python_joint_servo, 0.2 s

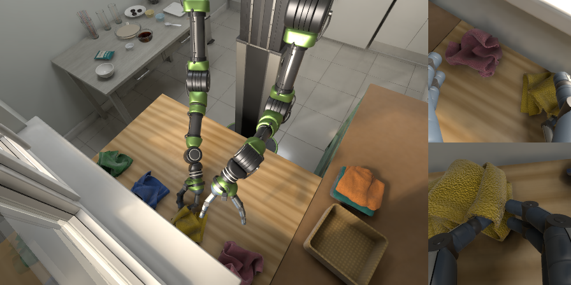R joints -28 23 47 65 -17 43, 701 79 840, 82 -1 -58, -1 -100 0, 14, tips 0 -16 145, 12 15 147, -12 15 146. L joints 6 8 105 27 -62 92, 676 278 1025, 63 33 -70, 46 -89 0, 126, tips 0 75 145, 12 -74 146, -12 -74 146. Torso joints 708. Base. Camera 820 407 1833, -40 -35 -85, -57 82 -7
right.servo_j([-0.487, 0.408, 0.819, 1.135, -0.297, 0.743])
right.gripper.move(0.014)
right.move_thumb(0.000, -0.016, 0.145)
right.move_index(0.012, 0.015, 0.147)
right.move_middle(-0.012, 0.015, 0.146)
left.servo_j([0.110, 0.145, 1.828, 0.476, -1.081, 1.609])
left.gripper.move(0.126)
left.move_thumb(0.000, 0.075, 0.145)
left.move_index(0.012, -0.074, 0.146)
left.move_middle(-0.012, -0.074, 0.146)
torso.move(0.708)
base.move(0.000, 0.000, 0.000)

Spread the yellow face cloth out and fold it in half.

right.servo_j([-0.485, 0.424, 0.795, 1.160, -0.296, 0.718])
right.gripper.move(0.008)
right.move_thumb(0.000, -0.012, 0.144)
right.move_index(0.012, 0.011, 0.146)
right.move_middle(-0.012, 0.012, 0.145)
left.move_index(0.012, -0.073, 0.146)
left.move_middle(-0.012, -0.073, 0.146)
